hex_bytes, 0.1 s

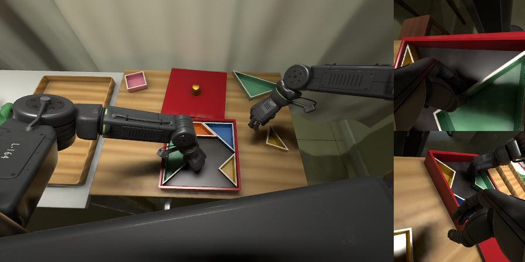R 221 568 323, 9 99 5, -90 11 -43, 16, tips 13 25 104, 19 54 105, 5 53 105, -9 33 56, -18 33 50. L -31 647 212, -28 93 25, -68 -38 63, 2, tips 13 -31 104, 21 -45 106, 6 -46 104, -9 -36 47, -18 -35 42. Base. Head -9 62. Camera 1570, 0 88 47, 100 0 0

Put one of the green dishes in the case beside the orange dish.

800800800800800800CD3800800800800800800800800800800800800800800800800800800800800800F66800800800800800800800800800800800800800800800800800800800800
